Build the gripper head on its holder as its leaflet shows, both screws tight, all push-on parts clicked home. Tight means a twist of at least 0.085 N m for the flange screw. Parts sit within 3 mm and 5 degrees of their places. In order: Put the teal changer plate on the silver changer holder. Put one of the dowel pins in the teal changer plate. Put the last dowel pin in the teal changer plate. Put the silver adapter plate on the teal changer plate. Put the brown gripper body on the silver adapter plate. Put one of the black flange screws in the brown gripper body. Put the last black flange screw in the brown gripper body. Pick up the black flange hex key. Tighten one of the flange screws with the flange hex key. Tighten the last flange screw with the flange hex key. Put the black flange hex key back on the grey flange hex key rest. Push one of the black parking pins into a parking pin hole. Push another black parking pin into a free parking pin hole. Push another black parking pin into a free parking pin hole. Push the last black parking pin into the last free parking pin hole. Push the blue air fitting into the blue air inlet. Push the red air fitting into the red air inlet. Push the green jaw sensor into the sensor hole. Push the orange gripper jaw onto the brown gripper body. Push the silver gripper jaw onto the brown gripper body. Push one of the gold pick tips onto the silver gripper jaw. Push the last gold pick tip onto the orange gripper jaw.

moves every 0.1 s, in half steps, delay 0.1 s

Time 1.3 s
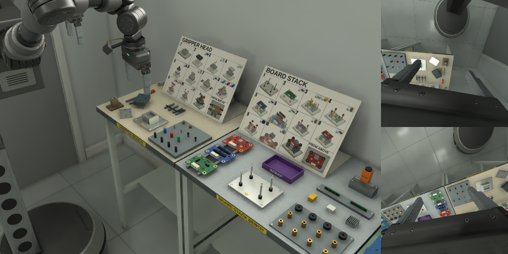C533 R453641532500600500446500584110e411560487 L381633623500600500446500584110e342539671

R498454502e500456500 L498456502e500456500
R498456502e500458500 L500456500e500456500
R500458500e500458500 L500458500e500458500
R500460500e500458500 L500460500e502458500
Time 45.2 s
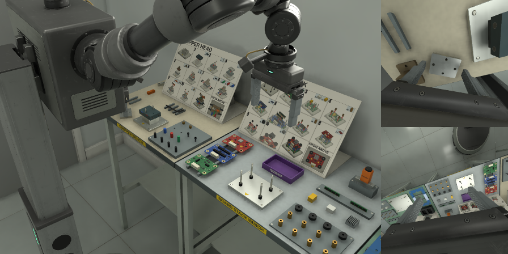C533 R544618445500600500443500582110e504535399 L420724632500600500520500402088e379612653

L500500500
hold
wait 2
L500504500
L500508500
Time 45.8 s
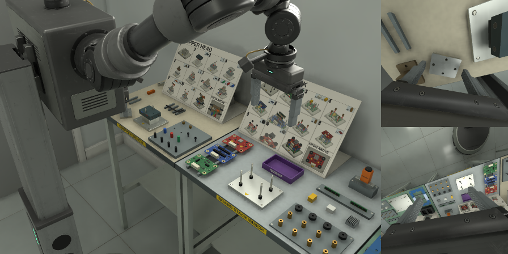C533 R544618445500600500443500582110e504535399 L420724632500600500520500402088e379612653

L500510500
L500510500
L500510500
L500510500
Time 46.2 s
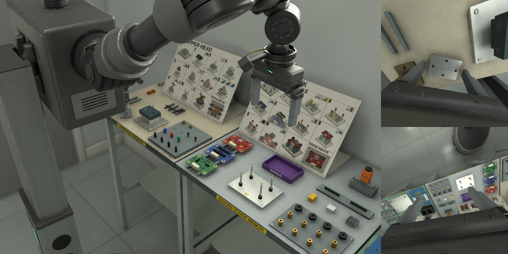C533 R544618445500600500443500582110e504535399 L420726632500600500520500402088e380614653

L500508500
L500508500
L500506500
hold
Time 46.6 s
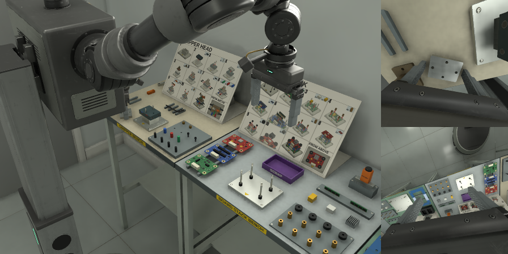C533 R544618445500600500443500582110e504535399 L420728632500600500520500402088e380615653

hold
L500500500500500500460
L500500500500500500460
L500500500500500500460
hold
L500500500500500500460
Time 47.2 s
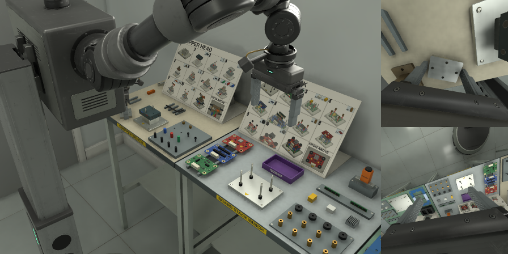C533 R544618445500600500443500582110e504535399 L420728632500600500519500402072e380615653

L500500500500500500490
L500500500500500500490
L500500500500500500490
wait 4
L500492500
L500484500
L500466500
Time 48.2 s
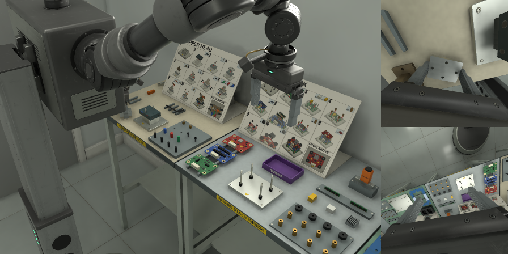C533 R544618445500600500443500582110e504535399 L420728632500600500519500402071e380615653

L502448499500498500500
L510428492500490500500
L520420486500480500500
L531420481500474500500
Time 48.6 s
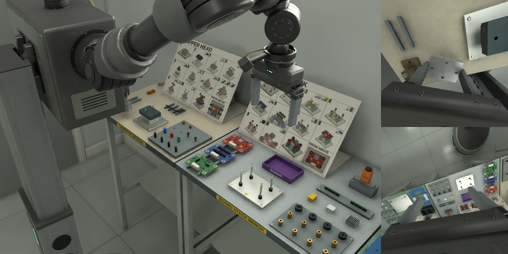C533 R544618445500600500443500582110e504535399 L421715632501600500524500403071e378609654

L543428475500470502500e542462504
L557446467500470502500
L570468459500470502500
L577484453500470500500
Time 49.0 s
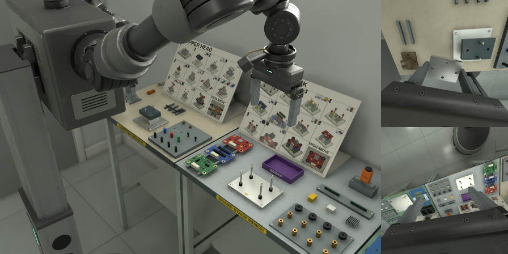C533 R544618445500600500443500582110e504535399 L431702626500600500544500410071e385602655

L582494452500470500500
L570500457500474500500
L558502465500478500500
L537512476500484500500
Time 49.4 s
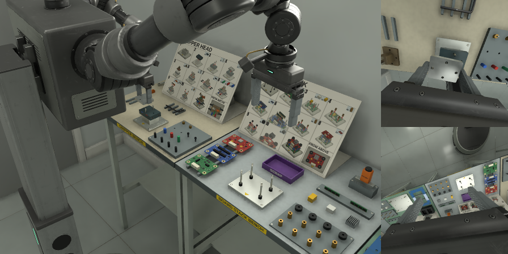C533 R544618445500600500443500582110e504535399 L446701617500600500561500421071e403604651

L522522487500490498500
L509524496
L500516498
L498508500
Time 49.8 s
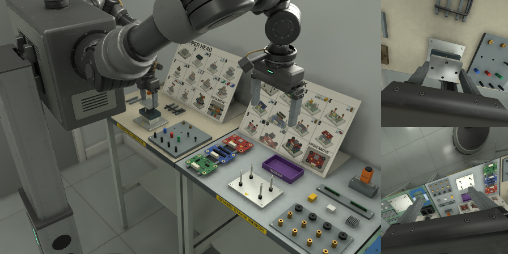C533 R544618445500600500443500582110e504535399 L451705614500600500566500425071e409607648

L500502500
hold
hold
hold
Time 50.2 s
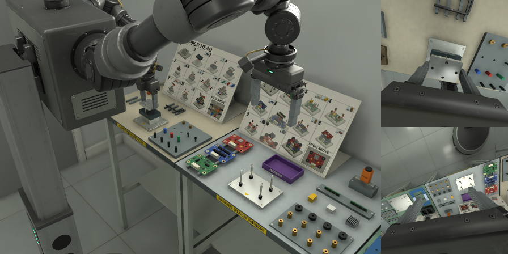C533 R544618445500600500443500582110e504535399 L451706614500600500566500425071e409608648

L500500500
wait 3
L500500500
L500502500500500502500
L500506502
L500508502
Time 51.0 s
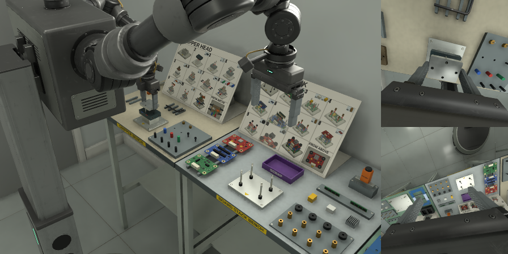C533 R544618445500600500443500582110e504535399 L451707614500600500566500425071e409608648

L498510501
L498510500e502502499
L498510500e502502499
L500510500e502502499
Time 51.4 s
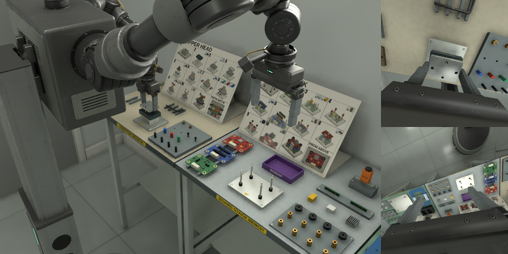C533 R544618445500600500443500582110e504535399 L450709614500600500566500425071e410609648

L500510500
L500510500
L500510500
L500510500
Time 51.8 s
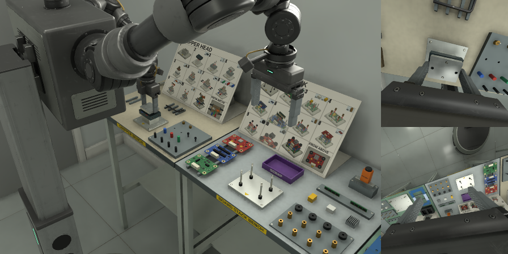C533 R544618445500600500443500582110e504535399 L450711614500600500566500425071e410610647

L500510500
L500510500
L500508500
L500500500
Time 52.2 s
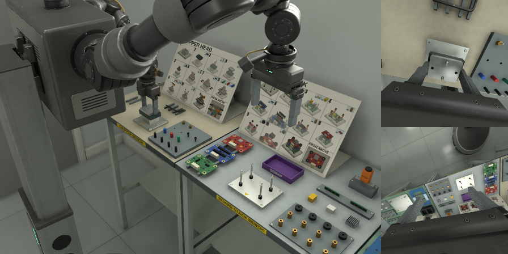C533 R544618445500600500443500582110e504535399 L451713615500600500566500425071e410612647

hold
hold
hold
hold
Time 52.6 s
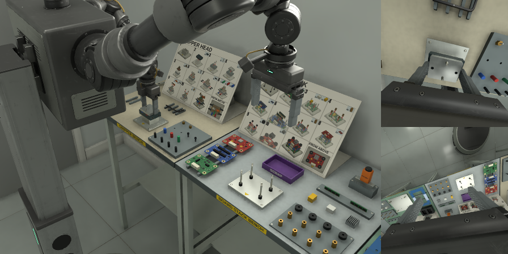C533 R544618445500600500443500582110e504535399 L451713615500600500566500425071e410612647

hold
L500500500500500500514
L500500500500500500512
hold
L500498500
hold
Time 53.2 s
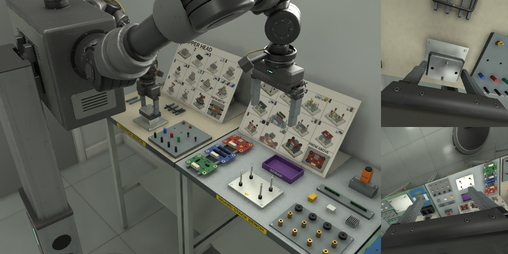C533 R544618445500600500443500582110e504535399 L451713615500600500566500425083e410612647

hold
hold
L500486500
L498470501500500500497
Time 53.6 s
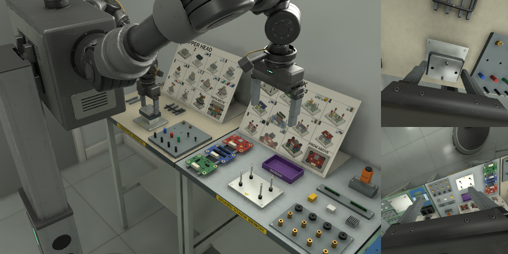C533 R544618445500600500443500582110e504535399 L451713614500600500566500425083e410612647

L490460508500500500507
L477460519500500500490
L454474536500502500500
L434490552500502500486
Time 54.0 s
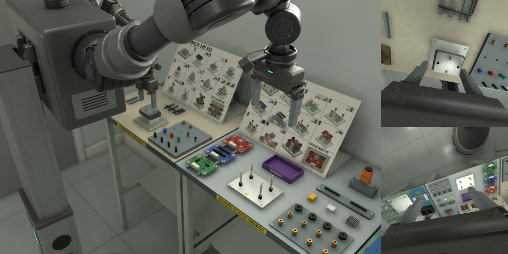C533 R544618445500600500443500582110e504535399 L448705617500600500566500425073e407607649

L422500559498502501500
L421500563498502500493
L421500561500502500500
L422500559500502500492e409484509
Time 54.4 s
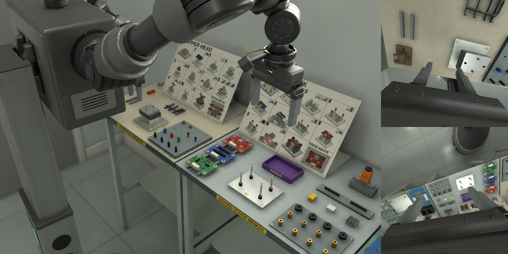C533 R544618445500600500443500582110e504535399 L432704629500600499564499424058e388604654

L419500563500502500500e406482504
L416502568500502500493e403484499
L421508563500502500500e413488495
L431516555500502500497
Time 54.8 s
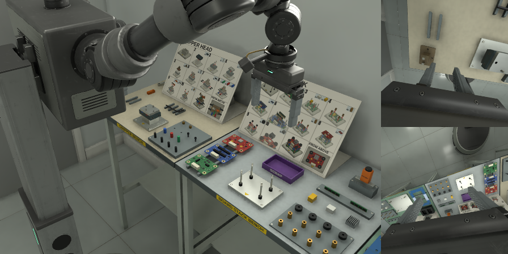C533 R544618445500600500443500582110e504535399 L415705642500600499563500423043e369601655

L449528539
L464536528
L482534514
L495524505
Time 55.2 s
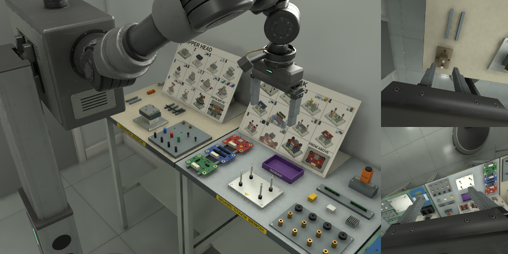C533 R544618445500600500443500582110e504535399 L405711650500600499563500422040e358601654

L502512500
L500506500
hold
hold
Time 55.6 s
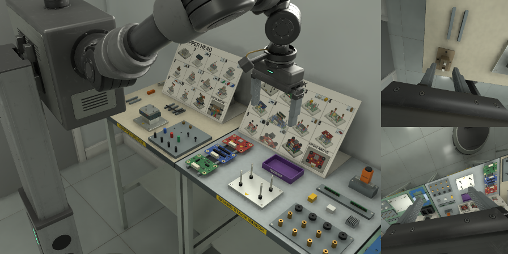C533 R544618445500600500443500582110e504535399 L405713650500600499563500422040e359603654

hold
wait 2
L500502500
L500506500
L498510500502502499500
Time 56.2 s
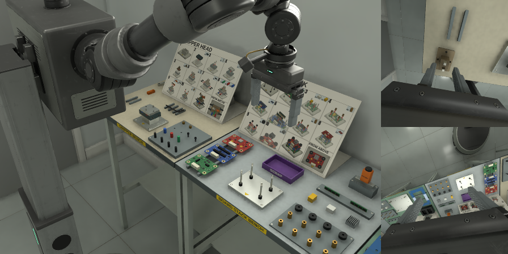C533 R544618445500600500443500582110e504535399 L405714650500600499563500422040e359603654

L498512500
L498512500
L500510500
L500510500
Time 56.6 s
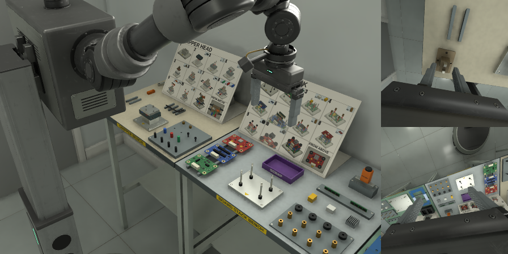C533 R544618445500600500443500582110e504535399 L405716650500600501562500422040e359604654

L500512500
L500512500
L500510500
L500510500
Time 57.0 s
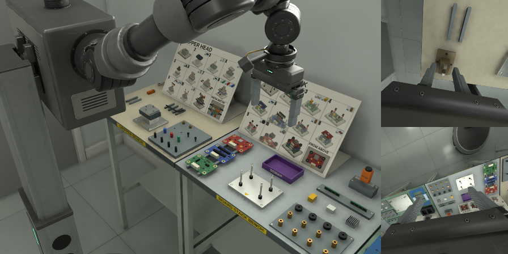C533 R544618445500600500443500582110e504535399 L405719650500600500562500422040e360606654

L500512500
L500512500
L500512500
L500510500
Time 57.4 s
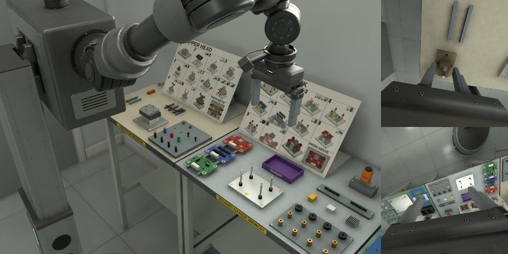C533 R544618445500600500443500582110e504535399 L405721650500600500562500422040e361607653

L500510500
L498508500
hold
L500502500
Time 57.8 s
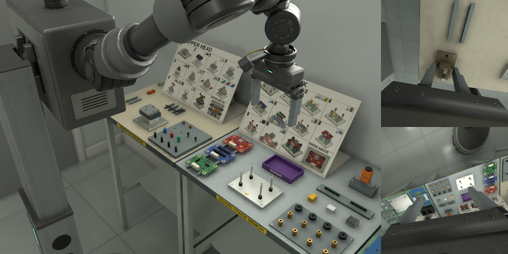C533 R544618445500600500443500582110e504535399 L405723650500600500562500422040e362608653

L500500500500500500460
L500500500
hold
hold
hold
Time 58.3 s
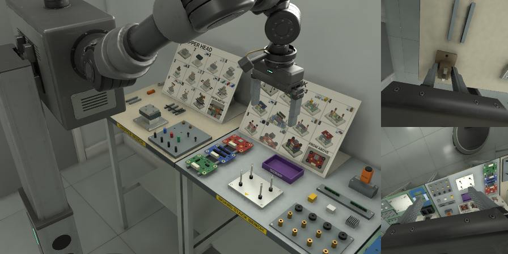C533 R544618445500600500443500582110e504535399 L405723650500600500562500422026e362608653

hold
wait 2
L500492500
L500482500
L502460499
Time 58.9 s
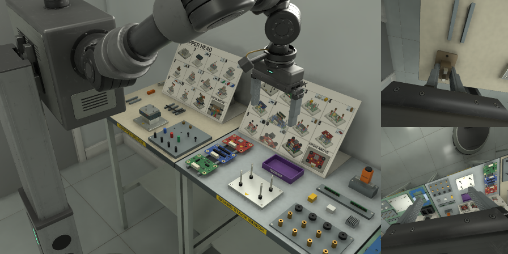C533 R544618445500600500443500582110e504535399 L405722650500600500562500421024e362608653

L505442495500496500500
L518426486500474500500
L528424476500450502500e507468506
L541426469500438502500e523472508
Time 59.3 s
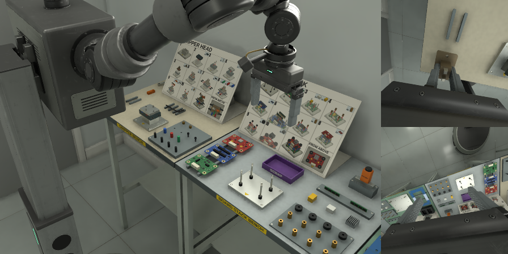C533 R544618445500600500443500582110e504535399 L407710648501600501571500430024e358603654

L548436464500436502500e533478508
L556452456500436500500e548488507
L562464449500434500500
L569482445498434500500
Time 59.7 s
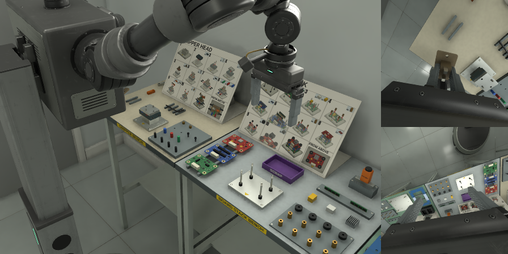C533 R544618445500600500443500582110e504535399 L417698641500600501595500468024e365599655

L574492442498434500500
L577498438500434500500
L579498439500436500500
L577500438500434500500e603510484
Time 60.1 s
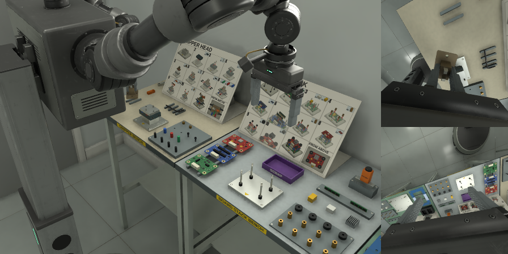C533 R544618445500600500443500582110e504535399 L432696629500600501599500515024e382601655

L574500440500434500500
L562500449500442500500e583502479
L549502460498452500500e569490480
L533512475498468500500
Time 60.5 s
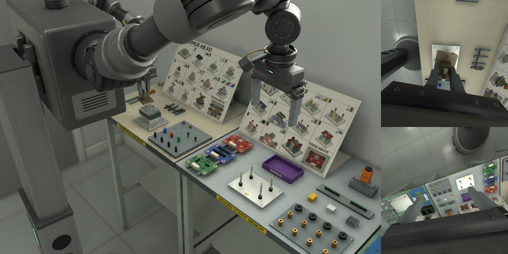C533 R544618445500600500443500582110e504535399 L447697617500600500583500555024e402603652

L518520484500482500500
L506522493
L502516499
L500508500
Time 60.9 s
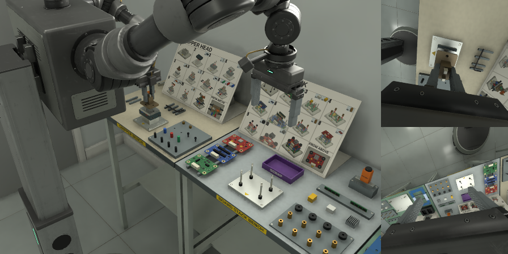C533 R544618445500600500443500582110e504535399 L450700614500600500576500565024e409604649

hold
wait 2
L500500500
hold
hold
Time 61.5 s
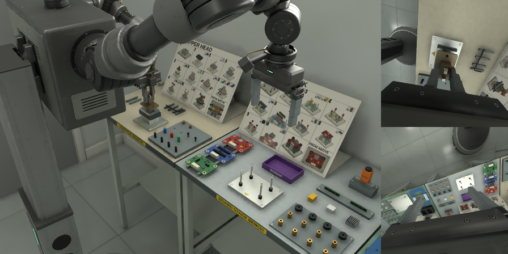C533 R544618445500600500443500582110e504535399 L451701614500600500576500565024e409605649

hold
L498500500500498500500
L498502500
L498504501
L500506502
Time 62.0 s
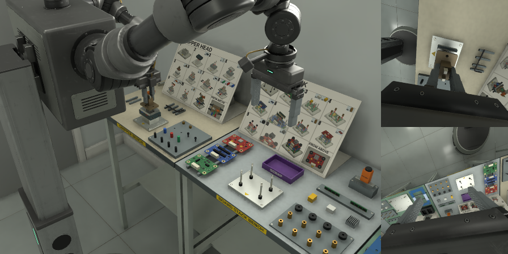C533 R544618445500600500443500582110e504535399 L450702614500600500576500565024e409605649

L500508502
L498510500
L498510500
L500510500
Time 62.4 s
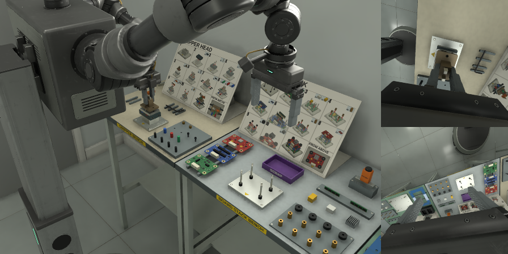C533 R544618445500600500443500582110e504535399 L450704615500600500576500566024e409606649

L500510500
L500510500
L500508500
L500508500
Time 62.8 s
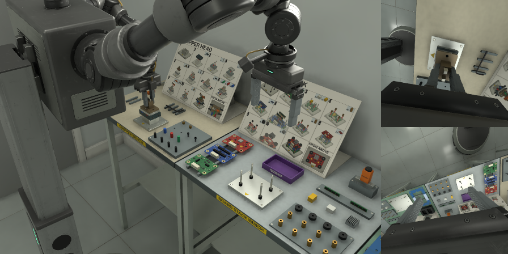C533 R544618445500600500443500582110e504535399 L450706615500600500576500565024e409607648

L500500500
hold
hold
hold
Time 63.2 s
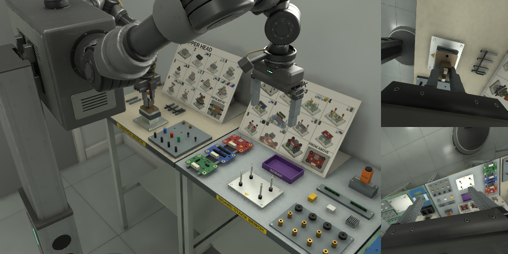C533 R544618445500600500443500582110e504535399 L450706615500600500576500565024e409608648

hold
hold
L498500500498500500514
L498500500498500500511
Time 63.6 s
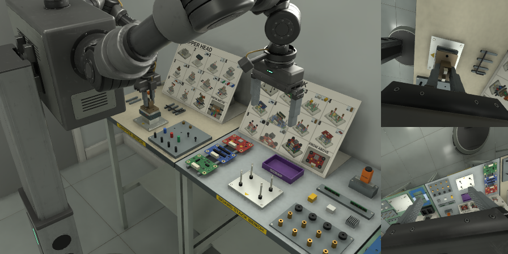C533 R544618445500600500443500582110e504535399 L450706615500600500576500566024e409608648

hold
L500498500
hold
hold
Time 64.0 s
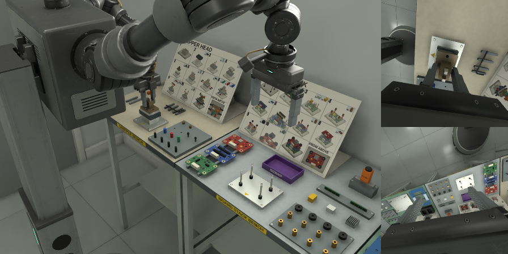C533 R544618445500600500443500582110e504535399 L450706615500600499576500566035e408608648

hold
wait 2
L500484500
L500466498
L503450497
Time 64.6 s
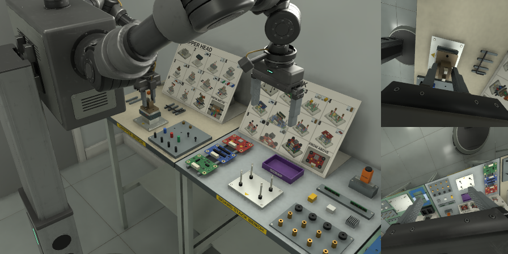C533 R544618445500600500443500582110e504535399 L450704615500600499576500565035e408607649

L511444490500500500503
L536458470
L562480447502500500496e580484466
L578496434e601490450
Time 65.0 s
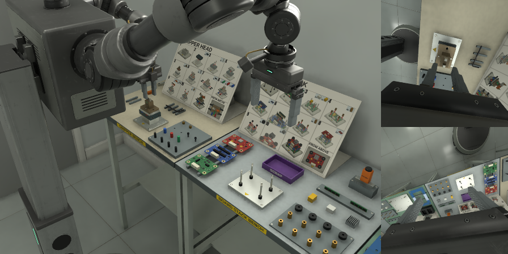C533 R544618445500600500443500582110e504535399 L453694612501600499575500566036e411601648

L582500431500500500492e596494445
L583500430
L581500429500500500500
L579510431
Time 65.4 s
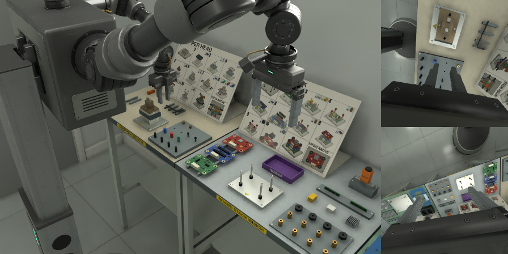C533 R544618445500600500443500582110e504535399 L470694598500600500575500566029e431600638

L576524434500500500496
L567544442
L557560450
L541570465
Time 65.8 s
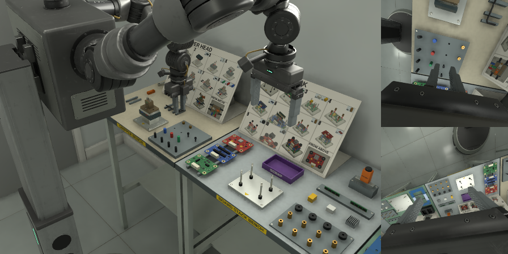C533 R544618445500600500443500582110e504535399 L486699585499600500575501566025e446605623

L526570479
L512552493
L502530499500500498503e503514488
L500514502
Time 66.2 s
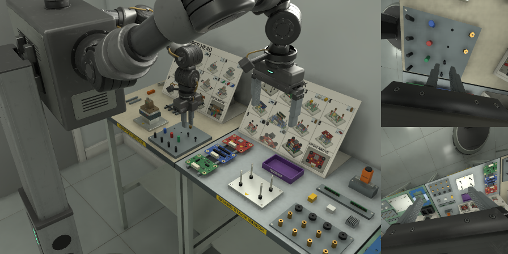C533 R544618445500600500443500582110e504535399 L492712579499600500575501566025e451614613

L500506500
L500502500500500498496
hold
hold
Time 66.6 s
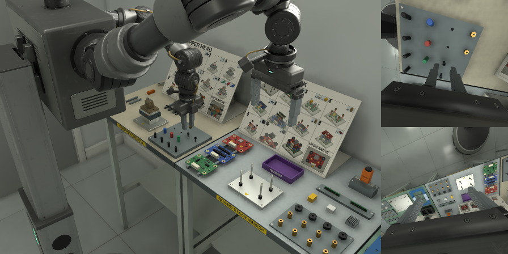C533 R544618445500600500443500582110e504535399 L492714579500600500575500566028e451615613

hold
hold
hold
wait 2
L498510501500500502500
